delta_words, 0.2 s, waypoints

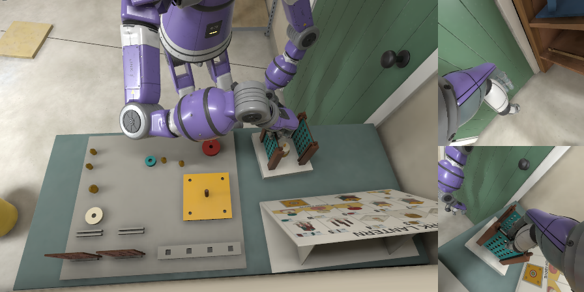R 174 615 359, 2 100 -7, 95 0 33, 0, tips 15 39 125, 24 55 125, 8 51 125, -10 43 56. L 321 1101 722, -8 100 2, -97 -8 24, 40, tips 15 -19 124, 21 -74 125, 4 -74 125, -12 -75 122. Base. Camera 1572, 2 89 46, 100 -2 0

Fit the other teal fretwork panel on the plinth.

R right 0 cw 1t500502499i500500500m500499499r500499500 L up 1 tipaway 0 open 1t500500500m500500500r500500500 B499500499
